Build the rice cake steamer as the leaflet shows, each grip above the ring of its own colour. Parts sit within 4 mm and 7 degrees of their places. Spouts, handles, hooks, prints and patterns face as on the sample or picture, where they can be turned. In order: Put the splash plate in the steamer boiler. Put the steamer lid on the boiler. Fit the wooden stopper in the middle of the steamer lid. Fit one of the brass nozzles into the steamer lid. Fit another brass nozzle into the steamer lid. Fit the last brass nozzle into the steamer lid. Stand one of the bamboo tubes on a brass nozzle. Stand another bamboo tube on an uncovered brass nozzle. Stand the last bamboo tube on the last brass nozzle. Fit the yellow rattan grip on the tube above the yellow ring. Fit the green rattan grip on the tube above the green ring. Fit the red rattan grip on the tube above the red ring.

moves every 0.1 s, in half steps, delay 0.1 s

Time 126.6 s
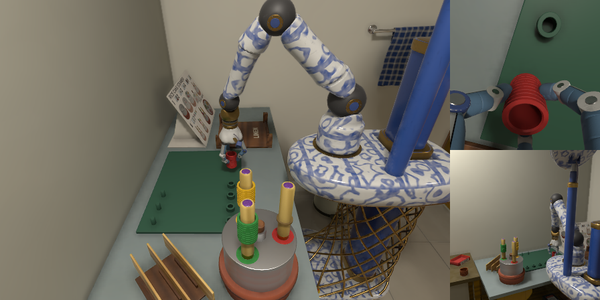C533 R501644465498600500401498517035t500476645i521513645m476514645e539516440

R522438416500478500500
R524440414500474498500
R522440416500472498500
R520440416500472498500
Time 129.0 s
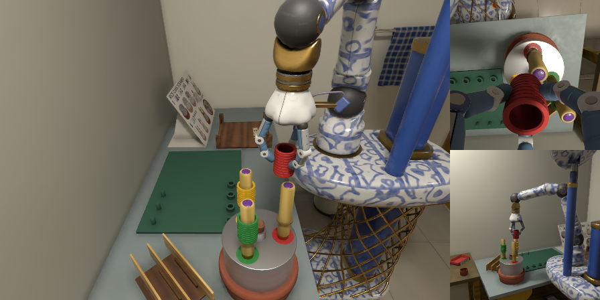C533 R529574357499600500441499420035t500476645i522513645m477514645e580500420

R505496482
R502498496498500500500
hold
R500500502
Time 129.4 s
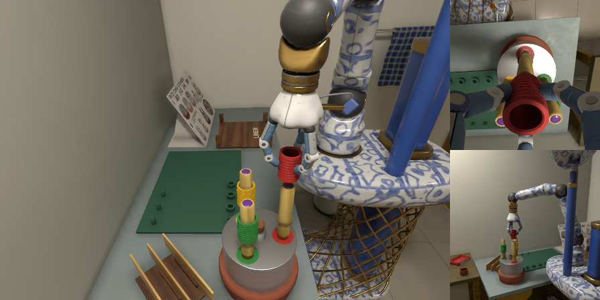C533 R530574355499600499441499419035t500476645i522513645m477514645e580501419

R500502500
R500514500
R502526500
R504530500
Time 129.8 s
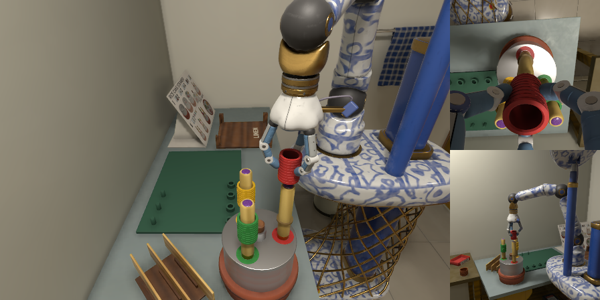C533 R530577355499600499441499419035t500476645i522513645m477514645e580501418

R504530502502500502500
R502528502i462479473
R500524500500500500500
R500522500
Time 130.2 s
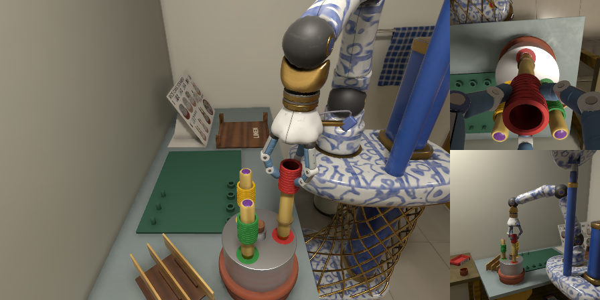C533 R531583355499600500441499419035t500476645i521514645m477514645e579501418

R500524502
R500524500
R500520500
R500512500
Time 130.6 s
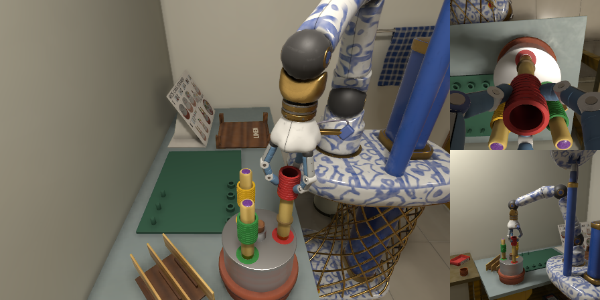C533 R531587355499600500441499419035t500476645i521514645m477514645e579502417

hold
hold
R500510502
R500522502
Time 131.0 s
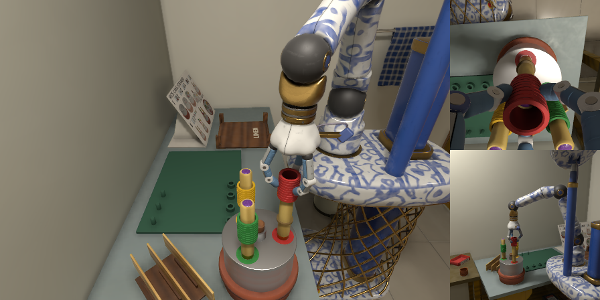C533 R531588355499600500441499419035t500476645i521514645m477514645e579502416

R500538500
R502550500
R502554500
R500554502
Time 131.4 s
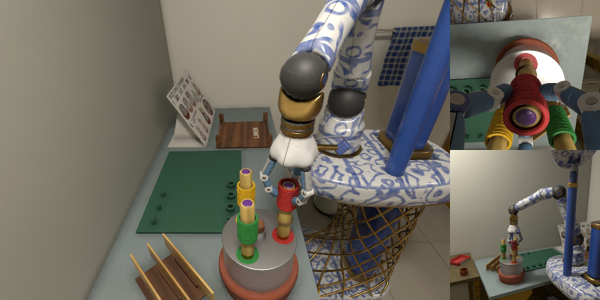C533 R531598355499600500441499419035t500477645i521514645m477514645e577503414

R500546500
R500538500
R500526500
R502520502
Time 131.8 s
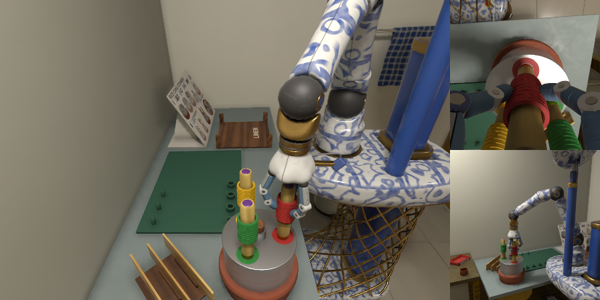C533 R531606355499600500441499419035t500477645i521514645m477514645e575504411

R502512502
hold
R500510500
hold
hold
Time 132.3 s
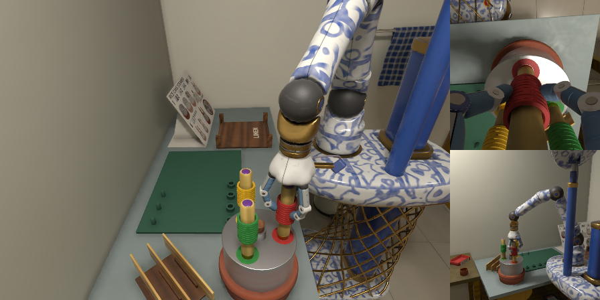C533 R531605355499600499441499419035t500477645i521514645m477514645e575504411

R500506500
R500502500t500521489i470482481m531483482
Rt500508497i489493496m512494496
Rt500499500i500500501m500500501
Ri500501500m499501500
Rt500499500i501501500m499501500
Rt500498500i501501499m499501499
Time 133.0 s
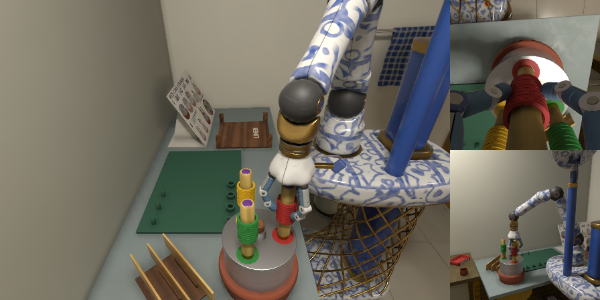C533 R531606355499600500441499419040t500474645i523515646m474516646e575504411

Rt500497500i502501500m498501500
Rt500497500i502501500m498501500
Ri502501500
Rt500497500i503501500m499500500
R500496500t500495501i504501500m498500500
R500486500t500493501i506502500m496501500
R500470500
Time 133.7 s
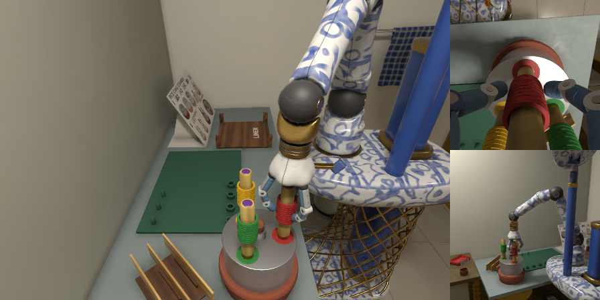C533 R531605355499600500441499419051t500467646i529517646m471517646e576504412

R500442500
R500416500i501500501m499501501
R500400502
R500400504500500500500t500496500i503501500m497502500
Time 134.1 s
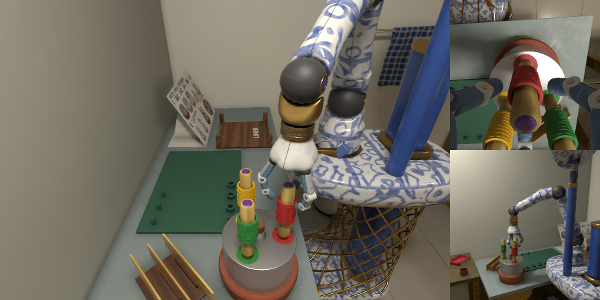C533 R531591355499600499441499419057t500464646i532519646m468518646e578502417

R508420521494500504500t500491501i508504500m492504500
R515446545489500511500t500489501i509505500m491505500
R526464574481500517500t500492500
R535476592476500522500
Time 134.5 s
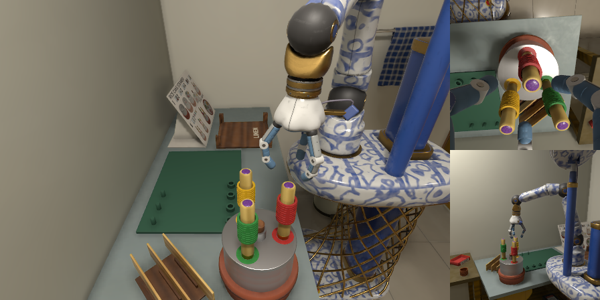C533 R533576361493600493441490420074t500454647i539522647m461522647e587497433

R535482596474500524500i502501500e578500653
R533486586476500522500
R525490562483500515500
R515494539491500509500
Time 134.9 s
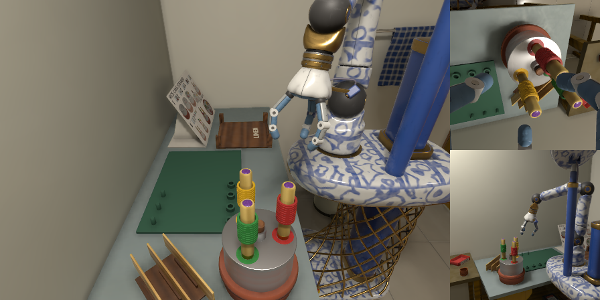C533 R540572381476593473445464424079t500452646i541524647m459523647e602499462

R505496516
R500498504
R500500500
R500500500500500500500
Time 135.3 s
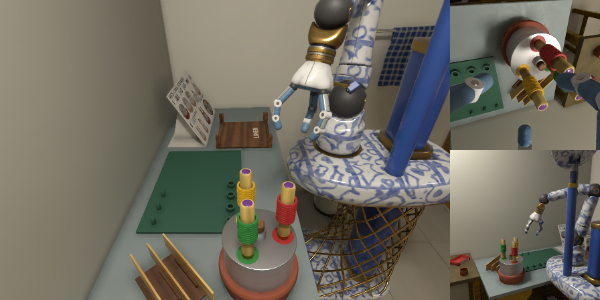C533 R541572383474592472446462425079t500452646i541524647m459523647e604500465

hold
R500500500
hold
hold
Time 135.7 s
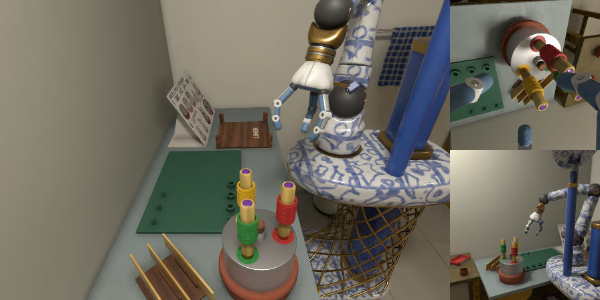C533 R541572383474592472446462425079t500452646i541524647m459523647e604500465

hold
hold
hold
hold
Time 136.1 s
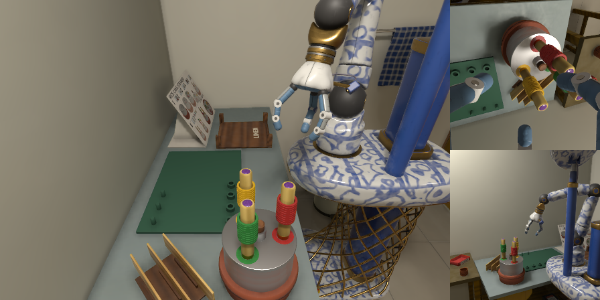C533 R541572383474592472446462425079t500452646i541524647m459523647e604500465

hold
hold
hold
hold
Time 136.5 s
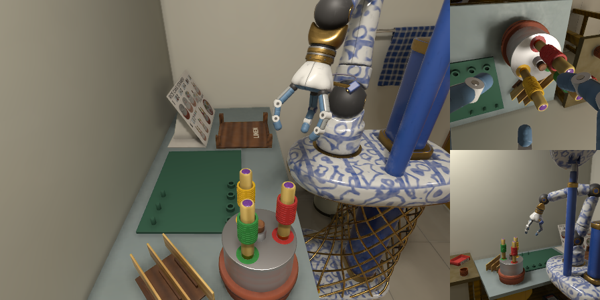C533 R541572383474592472446462425079t500452646i541524647m459523647e604500465

done
